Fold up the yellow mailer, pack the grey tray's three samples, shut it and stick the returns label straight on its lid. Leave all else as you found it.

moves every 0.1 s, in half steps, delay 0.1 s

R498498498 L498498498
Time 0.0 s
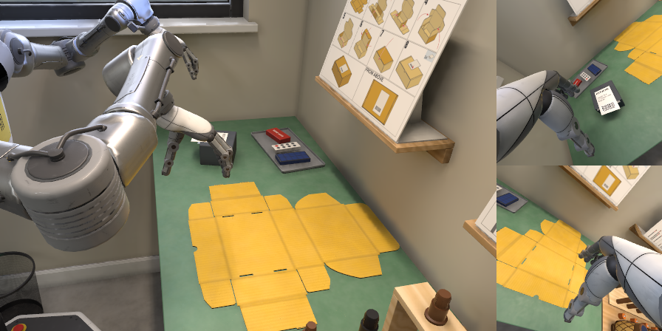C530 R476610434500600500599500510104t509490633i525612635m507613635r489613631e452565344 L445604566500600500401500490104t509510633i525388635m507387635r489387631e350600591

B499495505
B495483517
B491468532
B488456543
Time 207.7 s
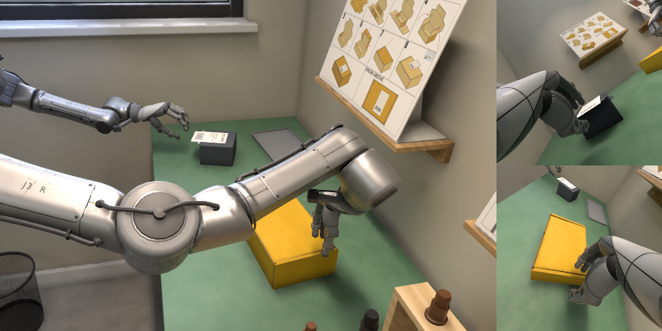C530 R542639412489599493500507600044t514521634i525580635m507581635r489582632e471586355 L448650560575566494434575506031t515473635i525426635m506426635r489425631e312613550

hold
hold
R498498498
hold
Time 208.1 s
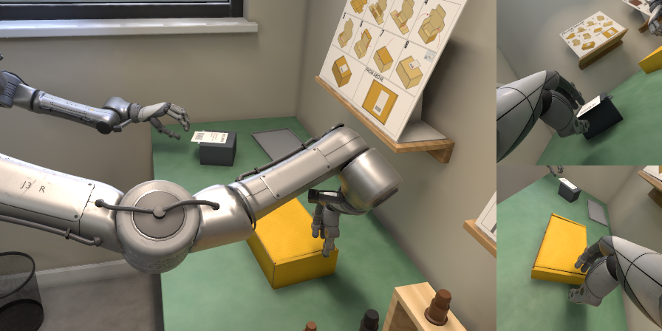C530 R542638411490599493499507600044t514521634i525580635m507581635r489582632e471586355 L449650560575566494434575506031t515473635i525426635m506426635r489425631e312613550

L501498496
hold
hold
hold
hold
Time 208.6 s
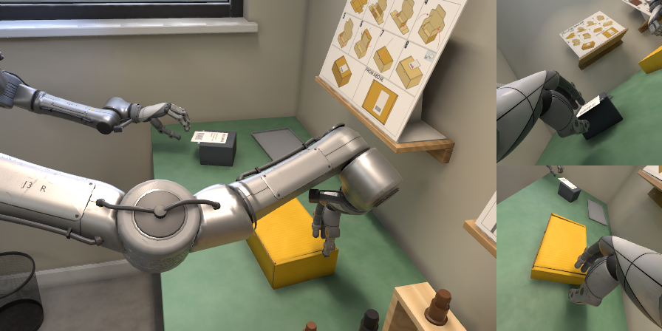C530 R542638411490599493499507600044t514521634i525580635m507581635r489582632e471586355 L449650560575566494434575506031t515473635i525426635m506426635r489425631e312614550

L511504496t501496500i500503500m500503500r500502500
L521510493500500502500t501494500i500504500m500505500r500504500
L527508495t501494500i500504500r500504500
L527506495t501495500i500505500m500505500r500504500
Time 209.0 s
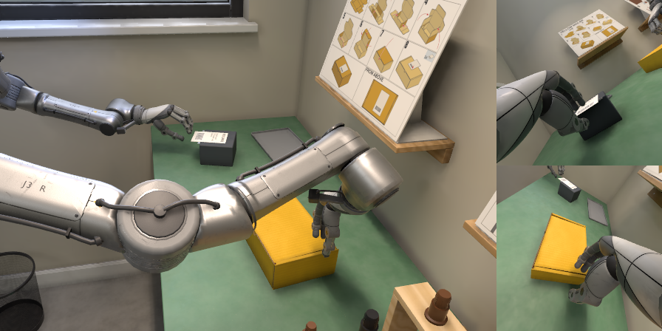C530 R542638411490599493499507600044t514521634i525580635m507581635r489582632e471586355 L452652559574567494433574506023t515469635i525429635m506430635r489428631e314615550

L527502495t501495500i500505500m500505500r500504500
L525500496t501495500i500505500m501505500r500504500
L525498496500500500500t501495500i500505500m501505500r500504500
L525498496t501495500i500505500m500505500r500504500
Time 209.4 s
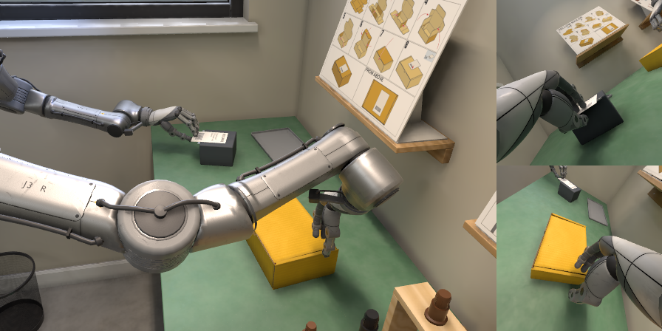C530 R542638412490599493499507600044t514521634i525580635m507581635r489582632e471586355 L458653559574567494433574506011t516463635i525435635m507436635r489433631e320618550

L515498496t501496500i500505500m500502500r500504500
Lt500497500i500505500m500499500r500504500
L502500498t500498499i500502500m500501500r500505500
Lt501492497i500502498m500502499r500507500
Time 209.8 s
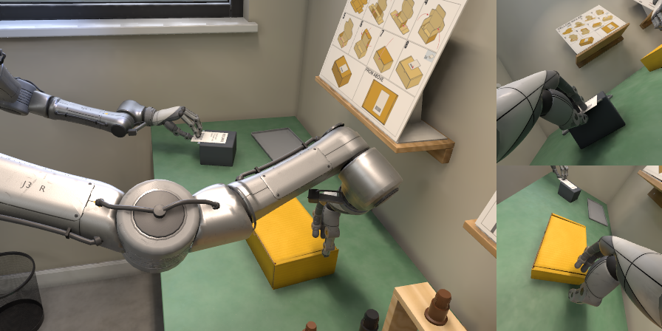C530 R542638411490599493499507600044t514521634i525580635m507581635r489582632e471586355 L460653559574567494433574506006t516461635i525440636m507438635r489437631e323619550

Lt501487496i499505498m500504499
Lt502483494i499507497m500505498
Lt501485495r500502499
Lt501487496r500503499
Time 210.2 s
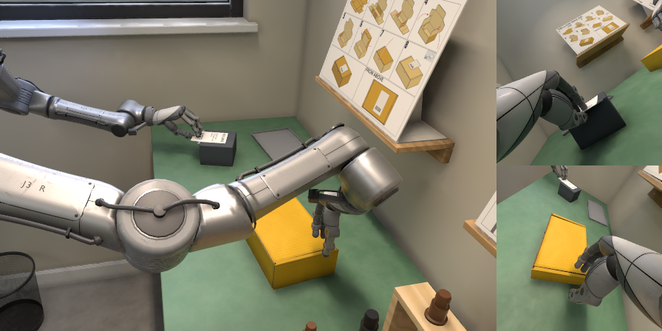C530 R542638411490599493499507600044t514521634i525580635m507581635r489582632e471586355 L460652559574567494434575506003t517458634i525440635m507438635r489442632e323619550

Lt501489496i498508497r500504498
Lt500489496
Lt500489496
Lt500489497m499505498r500503499
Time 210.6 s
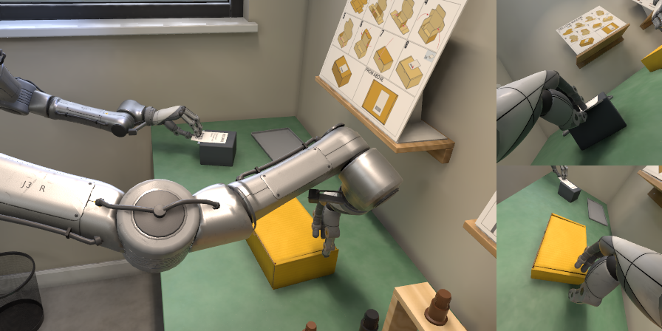C530 R542638411490599493499507600044t514521634i525580635m507581635r489582632e471586355 L461652559574566494434575506002t517457633i525440635m507438635r489442631e323619550

Lt500489497
Lt500489497
L500500498t500489496
L500492498t500489496
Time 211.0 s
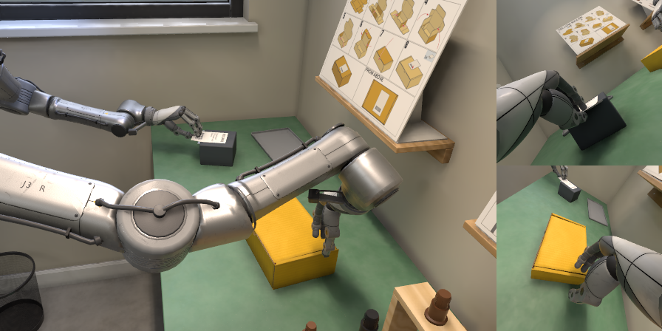C530 R542638411490599493499507600044t514521634i525580635m507581635r489582632e471586355 L461652559574566494434575506002t517458634i524440635m506438635r489442631e323619550

L500482498t500489496
L501472496t499491497r500504498
L501464496t499491497r500502499
L499458496t499492497
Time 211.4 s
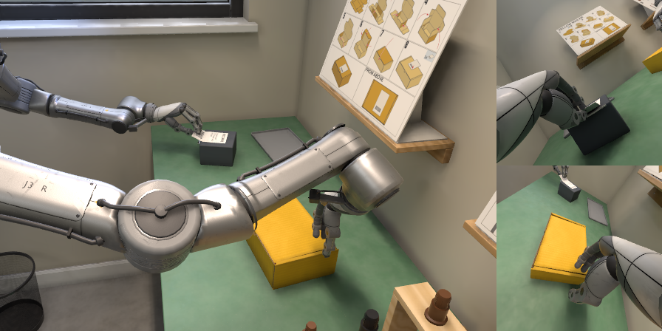C530 R543639412489599493499507600044t514521634i525580635m507581635r489582632e471586355 L461649559574567494433574506000t518455633i524442635m506441634r489445630e323619551

L500454498t498492497r500499501
L500450498t498493498
L500448498t498493498
L496444497t498493498m500503499r500501500
